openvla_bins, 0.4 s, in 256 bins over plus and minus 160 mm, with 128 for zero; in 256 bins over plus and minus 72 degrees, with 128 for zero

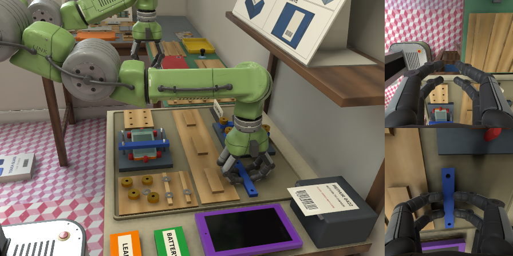R 126 122 784, 4 84 53, 98 -14 16, 15, tips 18 -16 130, 18 16 130, -18 15 130, -18 -16 130. L -149 -211 1085, -5 85 52, 98 -5 17, 21, tips 19 19 147, 18 -18 146, -18 -18 146, -18 18 146. Base. Camera 512, 5 -85 -52

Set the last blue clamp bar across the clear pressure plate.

107 104 126 126 86 102 0 128 129 128 128 126 127 128 126 127 128 130 127 128 128 128 128 128 128 42 128 128 128 128 128 128 128 128 128 128 128 128 128 128 128
